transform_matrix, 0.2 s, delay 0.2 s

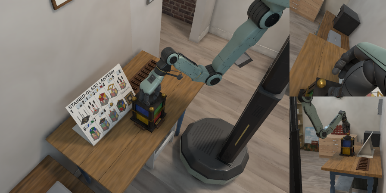R 386 464 274, 0 0 -100, 32 95 -1, 30, tips 19 31 148, 31 81 150, 8 81 149, -13 49 80. Base. Camera -16 1113 1285, 34 -51 -79, -82 -57 1
matrix: -0.946 0.323 -0.004 0.386 0.323 0.946 -0.005 0.464 0.002 -0.006 -1.000 0.274; gripper: 0.030; thumb: 0.019 0.031 0.148; index: 0.031 0.081 0.150; middle: 0.008 0.081 0.149; ring: -0.013 0.049 0.080
base: 0.000 0.000 0.000

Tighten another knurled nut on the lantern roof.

matrix: -0.992 0.123 -0.004 0.374 0.123 0.992 -0.004 0.477 0.004 -0.005 -1.000 0.245; gripper: 0.031; index: 0.031 0.080 0.150
